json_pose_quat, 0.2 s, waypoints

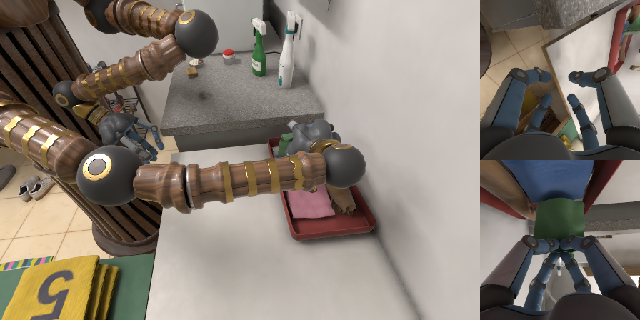R 815 95 961, -32 81 -49, -76 10 64, 9, tips 0 -15 177, 14 -2 176, -2 14 176, -12 2 176. L 345 -54 885, 67 6 -74, 46 75 47, 53, tips 0 37 179, 37 0 179, 0 -36 179, -37 0 179. Base. Camera 834 -444 1419, -26 62 -74, 94 33 -5
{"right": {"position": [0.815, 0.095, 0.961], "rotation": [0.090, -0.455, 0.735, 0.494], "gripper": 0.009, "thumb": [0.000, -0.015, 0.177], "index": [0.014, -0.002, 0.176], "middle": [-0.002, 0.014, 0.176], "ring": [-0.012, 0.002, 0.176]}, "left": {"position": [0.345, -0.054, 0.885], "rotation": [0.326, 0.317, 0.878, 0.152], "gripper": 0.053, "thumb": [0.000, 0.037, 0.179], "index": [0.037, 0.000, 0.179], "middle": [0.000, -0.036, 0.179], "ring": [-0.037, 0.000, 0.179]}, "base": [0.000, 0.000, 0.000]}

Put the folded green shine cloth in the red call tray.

{"right": {"position": [0.816, 0.091, 0.956], "rotation": [0.086, -0.454, 0.737, 0.493], "gripper": 0.000, "thumb": [0.000, -0.009, 0.174], "index": [0.006, 0.000, 0.171], "middle": [0.000, 0.006, 0.172], "ring": [-0.005, 0.000, 0.172]}}
